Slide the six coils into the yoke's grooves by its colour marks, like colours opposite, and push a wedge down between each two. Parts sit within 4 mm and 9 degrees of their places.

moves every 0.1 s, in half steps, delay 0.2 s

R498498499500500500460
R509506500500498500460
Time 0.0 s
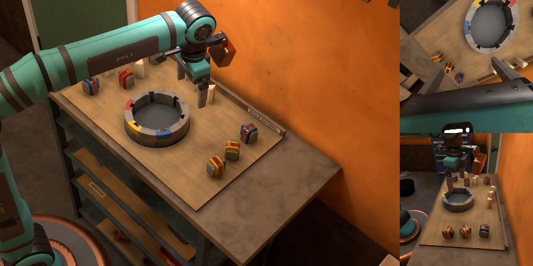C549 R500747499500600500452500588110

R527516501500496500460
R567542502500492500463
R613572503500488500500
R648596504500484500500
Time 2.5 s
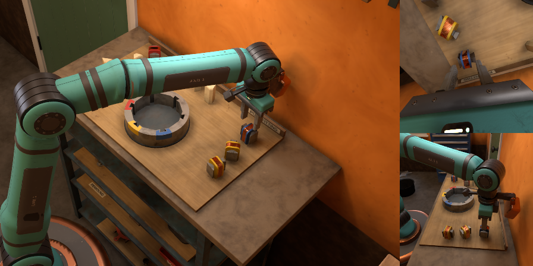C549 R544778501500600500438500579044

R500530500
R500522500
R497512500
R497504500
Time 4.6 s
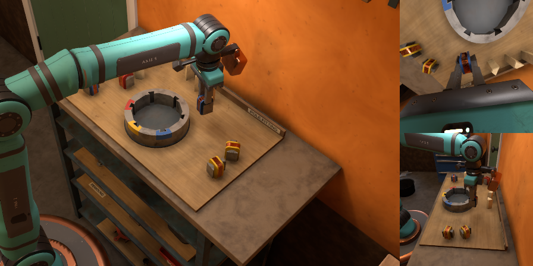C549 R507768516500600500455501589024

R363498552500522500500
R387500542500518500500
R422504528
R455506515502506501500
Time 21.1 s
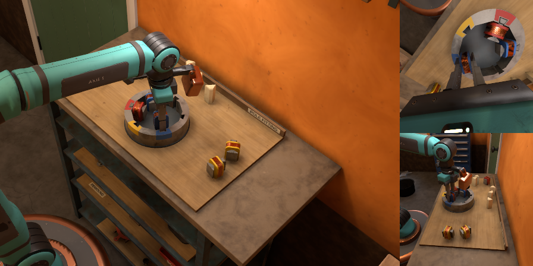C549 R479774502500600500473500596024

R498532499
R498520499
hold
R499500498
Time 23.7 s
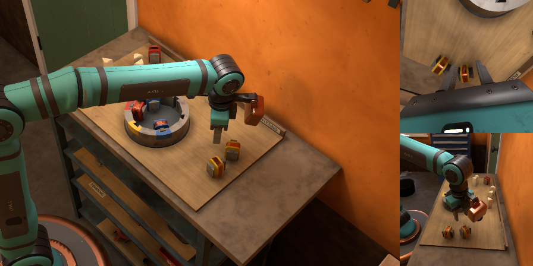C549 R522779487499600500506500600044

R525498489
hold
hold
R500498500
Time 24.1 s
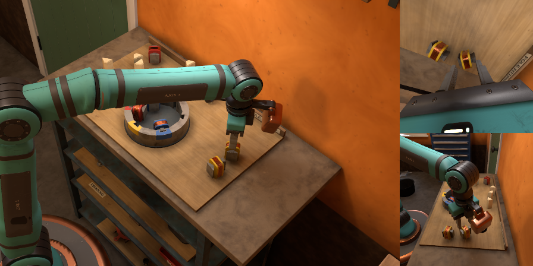C549 R531779484500600500513500599044

hold
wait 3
R496510503
R496522503
R496528503
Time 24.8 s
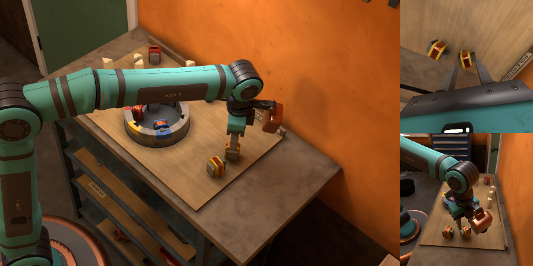C549 R532779484500600500513500599044

R496526501
R498518500
R498512500
hold
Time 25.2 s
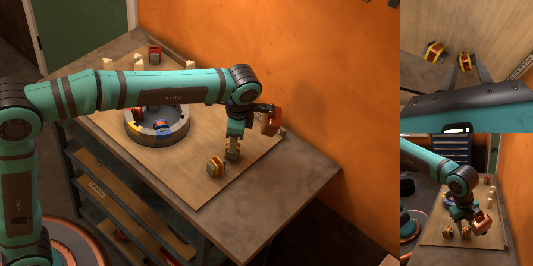C549 R531783484500600500513500599044

R498500500500502500460
R498498500500502500460
R498498500500500500464
hold
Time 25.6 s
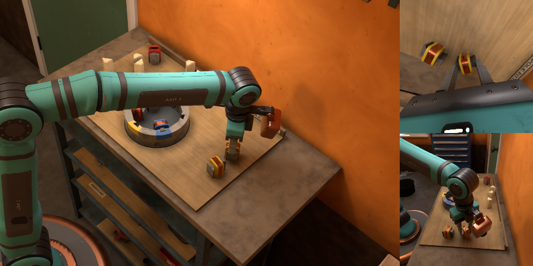C549 R531785484500600500513500599036

R498496498
R494486501
R488470502500498500500
R469436508500484500500
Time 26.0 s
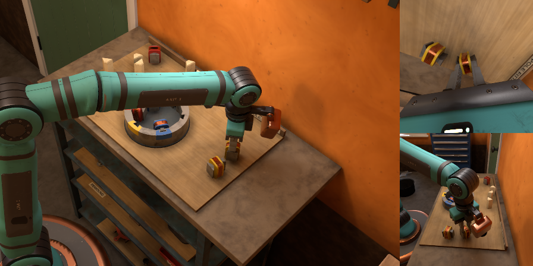C549 R531785484500600500513500599024

R448408515500466500500
R428398522500442500500
R419412524500424500500
R415442527500414500500
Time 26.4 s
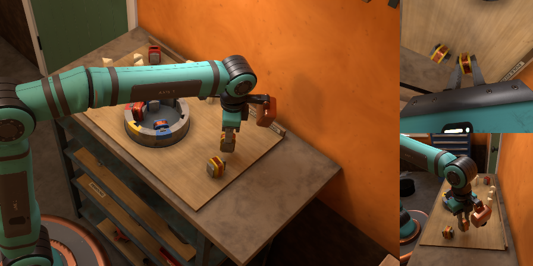C549 R526774486500600500501500600024

R415470527500410500500
R413488526500408500500
R414494524500408500500
R413496525500410500500
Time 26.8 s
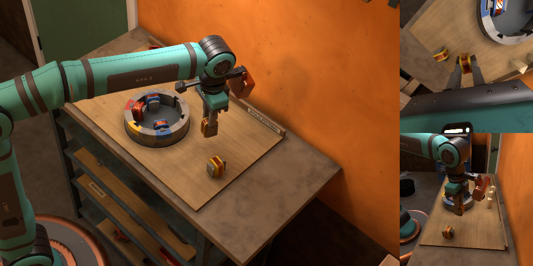C549 R512765491500600500452500588024

R413496525502410501500
R413496526501410501500
R413498525501408502500
R415496526500408500500
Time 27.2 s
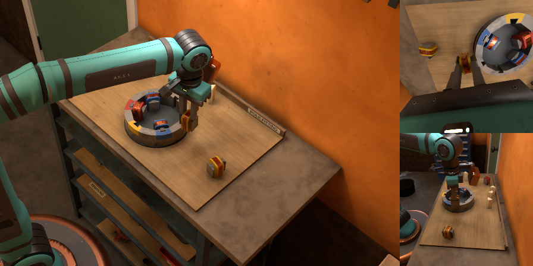C549 R497765495501600500414501550024

R414496526500410500500
R413496526500410500500
R413498526500410502500
R417496524500410502500
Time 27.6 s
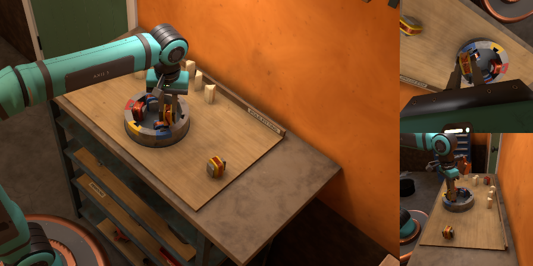C549 R482765500501600500400501498024

R425498522500414502500
R442506518500426500500
R458516511502440501500
R475520507502460501500
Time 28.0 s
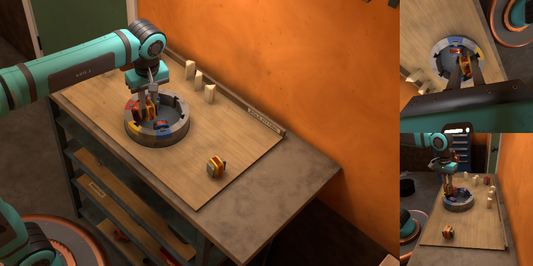C549 R468765504500600500415500447024

R487518503500476500500
R494512500
hold
hold
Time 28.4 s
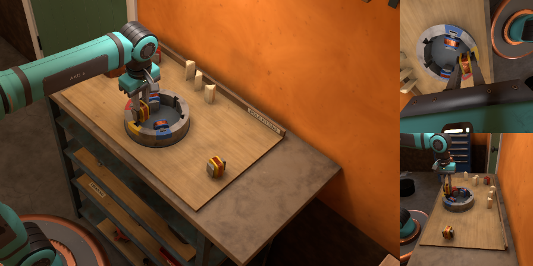C549 R464769505500600500430500429024

hold
R500500497500502503500
R501504496499502504500
R503514497
R500524497
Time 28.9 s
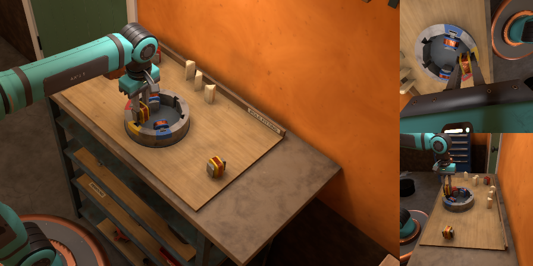C549 R464770505500600500430499429024

R499536499
R499544499
R499546499
R499542499
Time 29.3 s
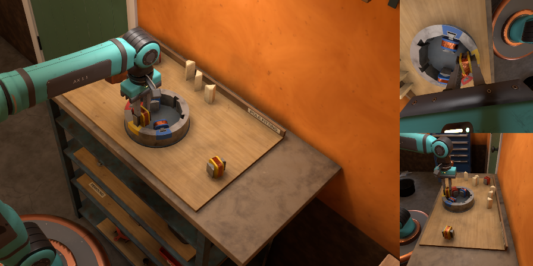C549 R465775505498600499430498429024

R499532499
R499520499
hold
hold
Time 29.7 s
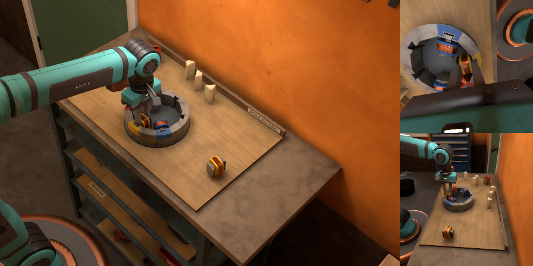C549 R465783505498600499430498429024

hold
R499500499500500500520
hold
hold
hold
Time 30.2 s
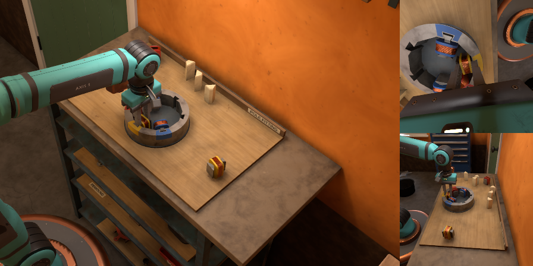C549 R465784505498600499430498429029

R499496499
R497484500
R499472504
R500462528500494500500
R502462559500486500500
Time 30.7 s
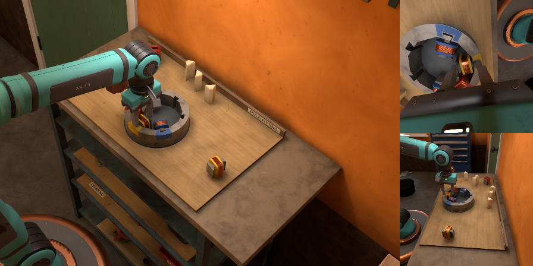C549 R465783505498600499430498429044

R504472602501474499500
R503486630501464499500
R504494649502458499500
R505498655500454500500
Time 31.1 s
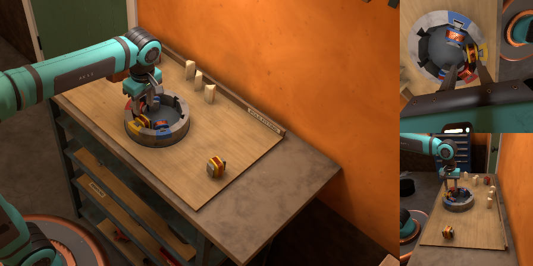C549 R465777514499600499435498424044

R505498655500452500500
R504498657503452501500
R505498655503452501500
R505498655502452499500
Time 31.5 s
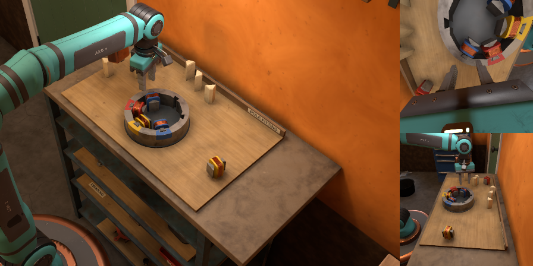C549 R467777540499600498457498410044

R505498651502454499500
R505498645502456500500
R503498623502462500500
R503500596502470500500
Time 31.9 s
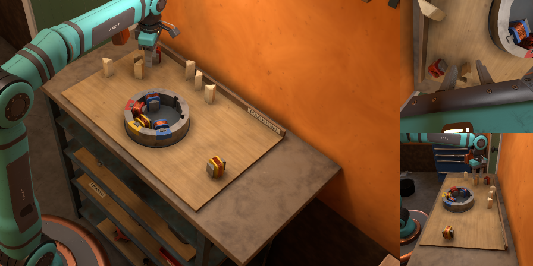C549 R468777567500600498484498401044

R502504562504480500500
R502508534
hold
hold
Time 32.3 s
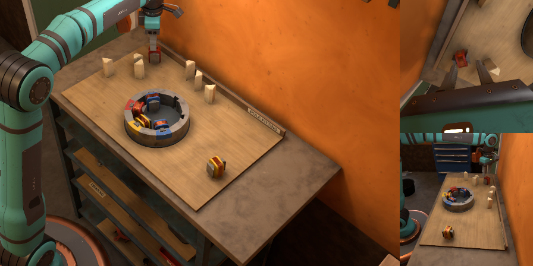C549 R468778586500600499504499400044

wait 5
R500496496
hold
hold
hold
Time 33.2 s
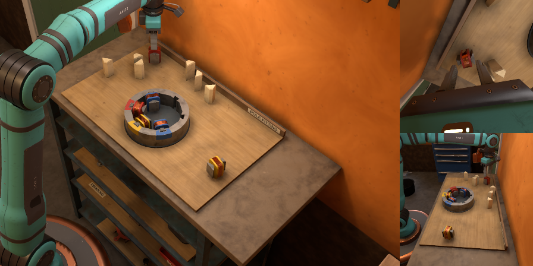C549 R468779587500600500505500400044

R500510498
R500522498500498500500
R500530498
R500526498
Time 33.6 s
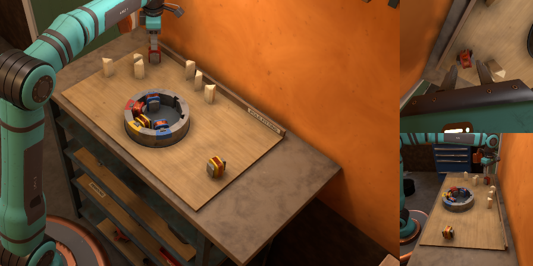C549 R469779587500600500505500400044

R500518498
R500510498
hold
R498500498500500500460
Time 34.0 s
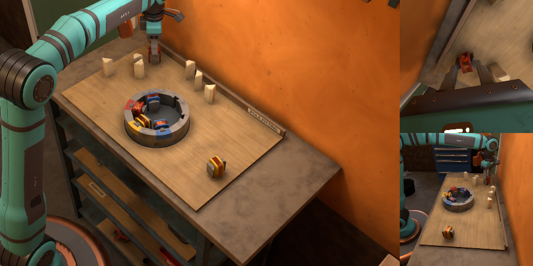C549 R469784587500600500506500400044

R498498498500500500460
R498498498500500500469
hold
R500496496
